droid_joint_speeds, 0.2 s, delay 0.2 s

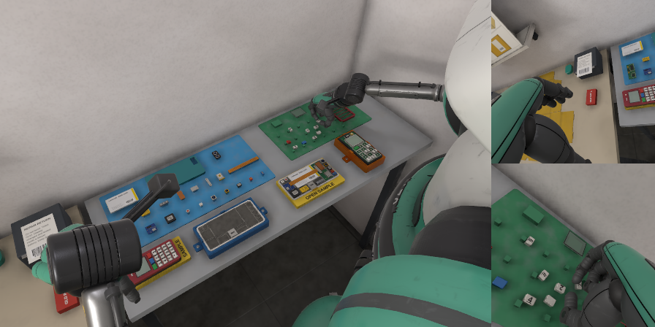R joints -14 55 -1 92 30 -43 41, 413 -500 28, -1 0 -100, 90 -43 -1, 4, tips 18 33 107, 18 61 108, 7 43 75, -10 40 66, -21 39 59. L joints 19 52 0 134 49 -99 34, 415 273 341, 0 0 -100, -100 0 0, 96, tips 15 12 123, 21 -106 124, 4 -106 125, -12 -107 122, -28 -104 102. Torso joints 342. Base. Camera 116 328 812, 39 -53 -75, -83 -56 -3

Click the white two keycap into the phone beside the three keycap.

[0.01, 0.00, -0.01, -0.01, 0.00, 0.00, 0.00, 0.96, 0.000, 0.000, 0.000, 0.000, 0.000, 0.000, 0.000, 0.000, 0.000, 0.000, 0.000, 0.000, 0.000, 0.000, 0.000, 0.01, 0.00, -0.01, -0.01, 0.00, 0.00, 0.00, 0.00, 0.000, 0.000, 0.000, 0.000, 0.000, 0.000, 0.000, 0.000, 0.000, 0.000, 0.000, 0.000, 0.000, 0.000, 0.000, 0.000, 0.000, 0.000, 0.00]
